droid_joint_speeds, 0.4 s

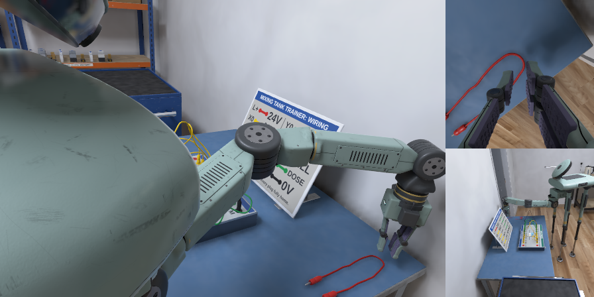R joints -12 104 98 66 74 89 -78, 820 -227 63, 0 0 -100, 43 -90 -1, 17. Torso joints 581. Base. Camera 124 -268 560, 68 60 -43, 68 -73 6

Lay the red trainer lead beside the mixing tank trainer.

[0.02, -0.12, 0.06, 0.00, 0.07, -0.12, -0.01, 0.86, 0.000, 0.000, 0.000, 0.000]
